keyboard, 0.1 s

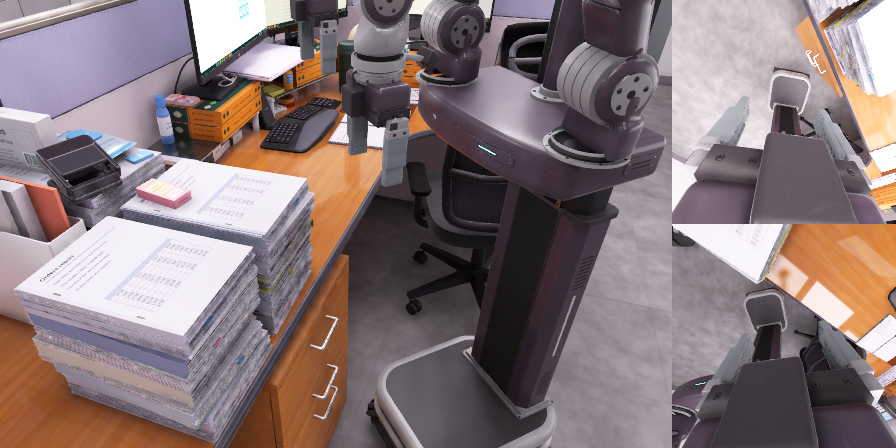R -37 292 989, 0 100 0, -42 0 91, 94. L 54 336 649, 0 100 0, -42 0 91, 94. Camera 1008, 0 57 82, 100 0 0

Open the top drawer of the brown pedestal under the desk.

R> f10 L> f9
